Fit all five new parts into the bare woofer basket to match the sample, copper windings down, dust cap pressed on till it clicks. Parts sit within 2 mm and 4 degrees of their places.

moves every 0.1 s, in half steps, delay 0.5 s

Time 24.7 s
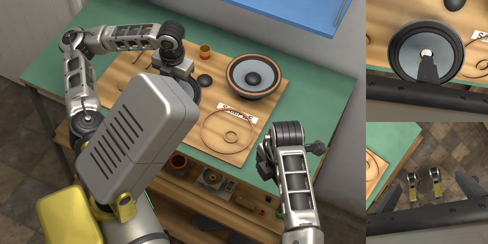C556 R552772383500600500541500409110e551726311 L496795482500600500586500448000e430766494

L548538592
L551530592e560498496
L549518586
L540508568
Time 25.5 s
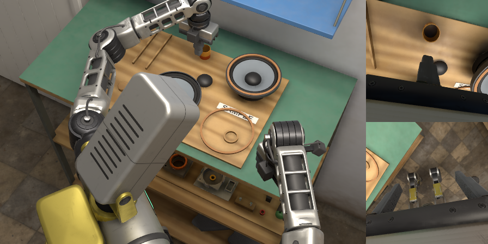C556 R553772383500600500541500409110e551726311 L516804522500600499586499449000e453768495

hold
L500510500
L499518498
L499522498
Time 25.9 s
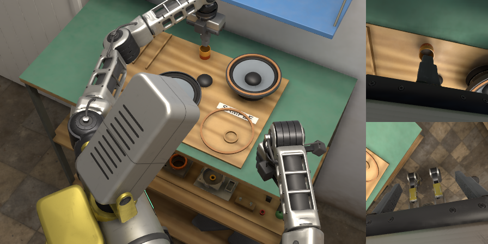C556 R553772383500600500541500409110e551726311 L520804528500600499586500448000e459767493

L500522500
L500520500
L500518500
L500514500
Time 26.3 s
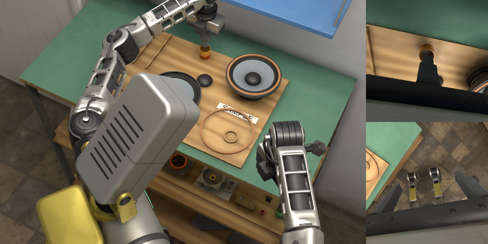C556 R553772383500600500541500409110e551726311 L520806528500600500586500448000e458768493

L498510501500500500514
L500504500500502500500
hold
hold
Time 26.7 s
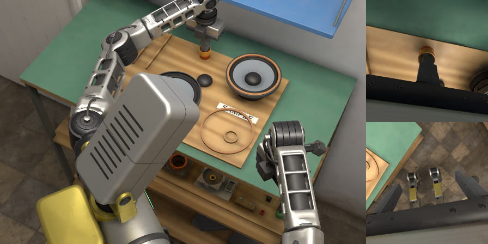C556 R553772383500600500541500409110e551726311 L520811527500600500586500448000e457769494

L500500500
L500496500
L500492500
L500478500
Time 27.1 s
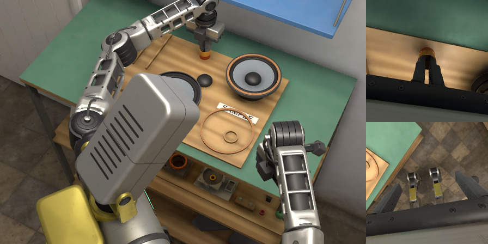C556 R553772383500600500541500409110e551726311 L520812527500600500585500448008e457770494

L496468498
L481470489
L460478478
L435488462
L418490449500498500500
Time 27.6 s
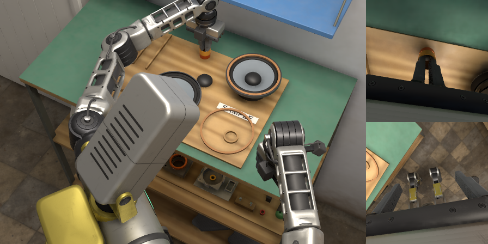C556 R553772383500600500541500409110e551726311 L520810527500600500585500448008e457769494

L410482443
L414470440
L426456443
L442444444
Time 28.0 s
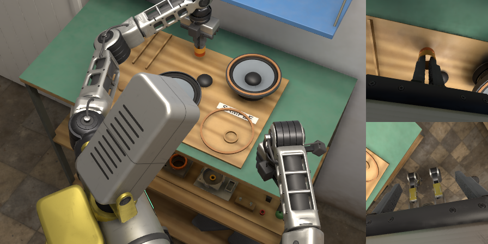C556 R553772383500600500541500409110e551726311 L511804523500600500585500448008e447769495

L464444440
L484452434
L500474424
L509496417
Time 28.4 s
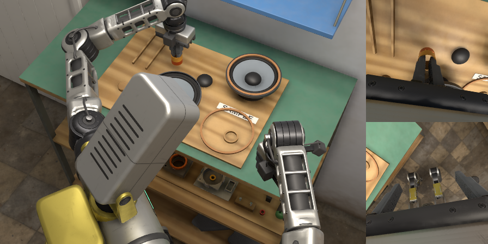C556 R552772383500600500541500409110e551726311 L493798510500600501586500449008e426766494

L517520417
L522538420
L521544436e516504505
L516538455e512502503
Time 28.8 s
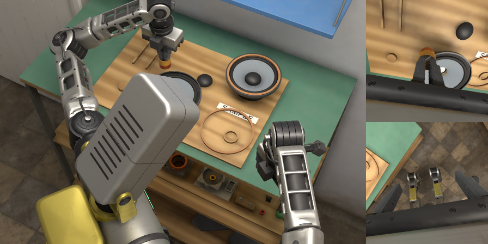C556 R553772383500600500541500409110e551726311 L488788495500600501586500449008e423764493

L510522477e507502502
L502506493
hold
hold
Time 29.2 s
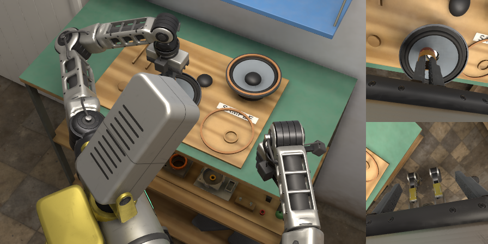C556 R553772383500600500541500409110e551726311 L492795479500600501586501449008e426765494

hold
hold
L500504500
L500508500
